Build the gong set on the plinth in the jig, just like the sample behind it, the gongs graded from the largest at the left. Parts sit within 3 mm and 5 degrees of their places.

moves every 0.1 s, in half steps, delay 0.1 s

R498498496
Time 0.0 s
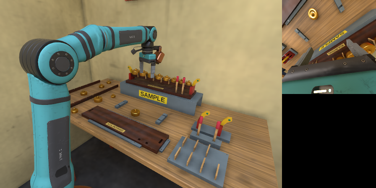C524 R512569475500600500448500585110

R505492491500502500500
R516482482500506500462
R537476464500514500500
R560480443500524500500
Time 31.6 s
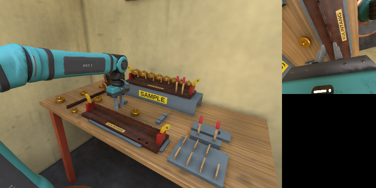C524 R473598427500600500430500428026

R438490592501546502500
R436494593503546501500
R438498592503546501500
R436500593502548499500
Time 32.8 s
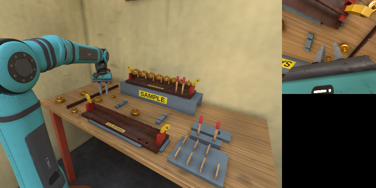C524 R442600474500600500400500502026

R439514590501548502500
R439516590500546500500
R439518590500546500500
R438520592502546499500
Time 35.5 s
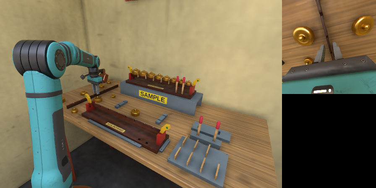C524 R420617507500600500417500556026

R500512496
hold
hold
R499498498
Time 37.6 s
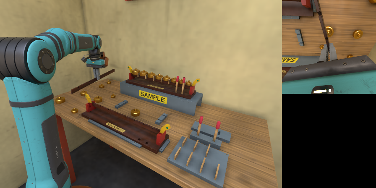C524 R432580487499600500404499527006

R558444397499452498500
R559452396500452500500
R559460394500452500500
R559468394500452500500
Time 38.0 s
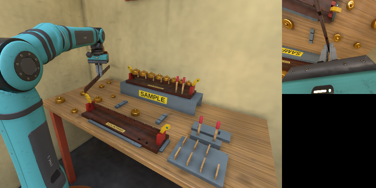C524 R442571470500600500400500499006

R557476395499452498500
R558484397499452498500
R559488396499452498500
R559496394499452498500
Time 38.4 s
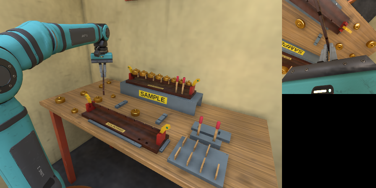C524 R452567453500600500404500471006

R559502394499452498500
R558512397499450498500
R558520397500450500500
R558534397500452500500
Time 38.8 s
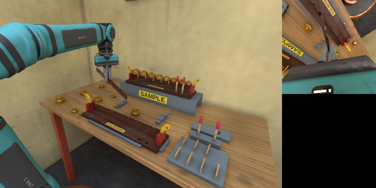C524 R462568436500600500417500445006

R558550397497452499500
R555570404499456498500
R549592416499460498500
R538606436499470498500
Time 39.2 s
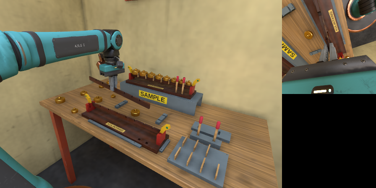C524 R471577420499600501435500424006

R523612457499482498500
R510602478499490498500
R502582490
R500554496
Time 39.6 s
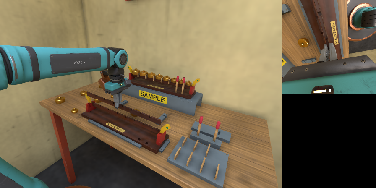C524 R475595413500600500443500418006

R499528498500500500500
hold
hold
hold
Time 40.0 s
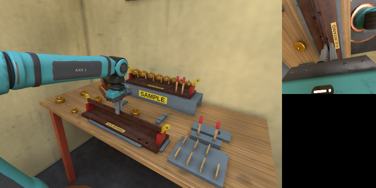C524 R476600413500600500444500417006

hold
hold
hold
R496498500
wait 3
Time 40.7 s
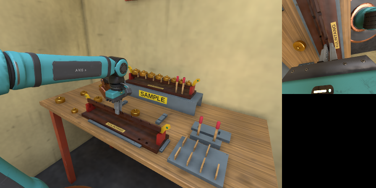C524 R475600413500600500444500417006

hold
R500502500
R500506500
R500512500
R497518499
R497520499
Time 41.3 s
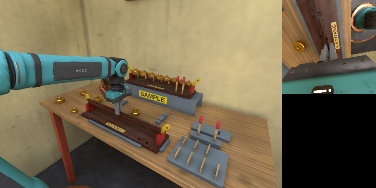C524 R475602413500600500444500417006

R497520499
R499520498
R499520498
R499520498
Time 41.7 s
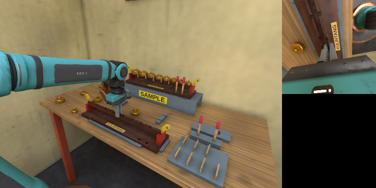C524 R475605413500600500444500417006

R497518499
R497512499
hold
hold
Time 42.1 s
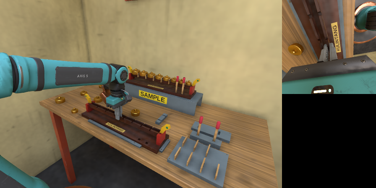C524 R475609413500600500444500417006

hold
R497500499500500500510
R498500501500500500507
hold
hold
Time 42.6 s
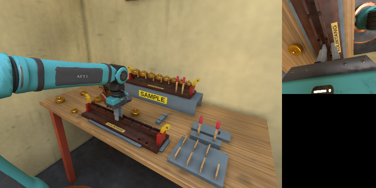C524 R475609413500600500444500417013

R499488498
R499474498
R506452493500510500500
R515432485500524500500
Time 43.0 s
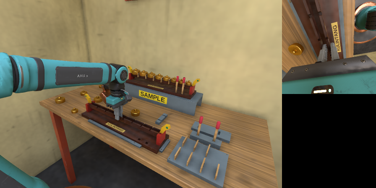C524 R475607413500600500444500417013

R532424473500546500540
R546426460500568500540
R558434453500582500540
R563444449500590500523
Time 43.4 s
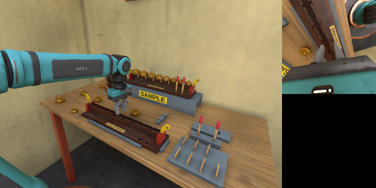C524 R481595409499600500423500436054

R565450448499592498500
R564456446499594498500
R566462445499594498500
R566466445497594499500
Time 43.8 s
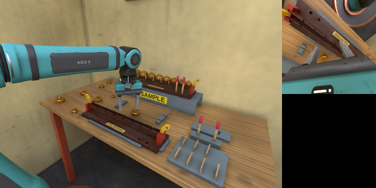C524 R492587400499600501401500484066

R566470445497594499500
R567472447497594499500
R567476447499594498500
R567480447499594498500
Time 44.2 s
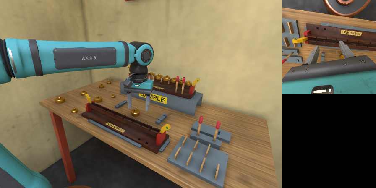C524 R503582392499600500407499537066

R564484446499592498500
R564488446499592498500
R564492446497594499500
R567498447497594499500
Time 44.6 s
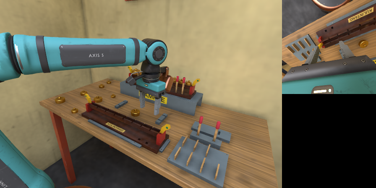C524 R514580383500600501439499580066

R567506447498594501500
R566514445499594498500
R566524445499594498500
R567538447499592498500
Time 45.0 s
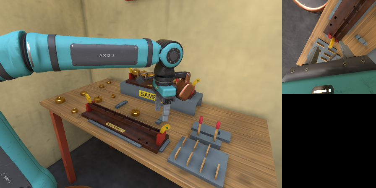C524 R524580376499600501483499599066

R563558449499590498500
R560584452498586501500
R550602459497572499500
R536612472497552499500
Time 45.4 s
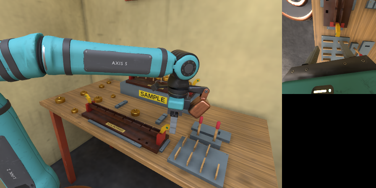C524 R535589367500600501534499594066

R521600482499530498500
R507582491
R500554496
R499528498
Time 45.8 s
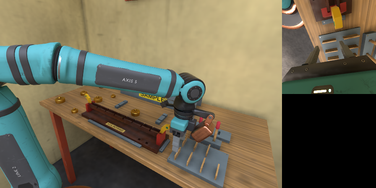C524 R540607363500600500556500583066

R498510501
hold
hold
hold
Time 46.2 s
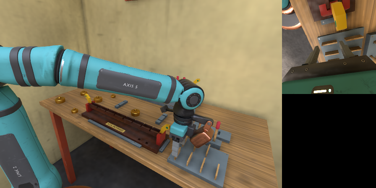C524 R540610363500600500556500583066

R497506499
R498516501
R498524501
R498528501
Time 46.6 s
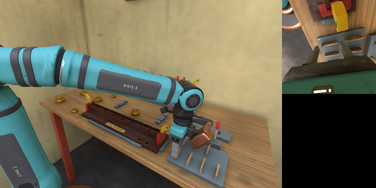C524 R540612363500600500556500583066

R499526498
R499522498
hold
hold
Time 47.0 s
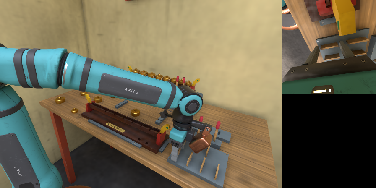C524 R540616363500600500556500583066

hold
R498500501500502500460
R498498501500502500460
R498498501500500500460
